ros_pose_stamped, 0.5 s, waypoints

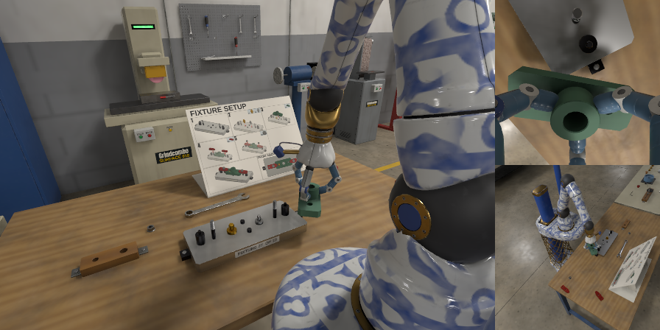R 398 -96 99, 7 3 -100, 55 -83 1, 36, tips 0 -29 133, 22 13 133, -21 12 132. Base. Camera -61 296 449, 82 -39 -41, -44 -90 -4
pose: {position: {x: 0.3985, y: -0.0958, z: 0.0987}, orientation: {x: -0.957, y: -0.287, z: -0.037, w: 0.005}}
gripper: {position: 0.0359}
thumb: {thumb_x: 0.0000, thumb_y: -0.0288, thumb_z: 0.1332}
index: {index_x: 0.0217, index_y: 0.0128, index_z: 0.1325}
middle: {middle_x: -0.0207, middle_y: 0.0119, middle_z: 0.1322}
base: {forward: 0.0000, left: 0.0000, turn_left: 0.000}

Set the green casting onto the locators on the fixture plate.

pose: {position: {x: 0.4319, y: 0.0303, z: 0.1325}, orientation: {x: -0.998, y: 0.052, z: -0.024, w: -0.003}}
gripper: {position: 0.0210}
thumb: {thumb_x: 0.0000, thumb_y: -0.0159, thumb_z: 0.1261}
index: {index_x: 0.0026, index_y: 0.0018, index_z: 0.1189}
middle: {middle_x: -0.0024, middle_y: 0.0014, middle_z: 0.1186}
base: {forward: 0.0000, left: -0.0001, turn_left: 0.000}
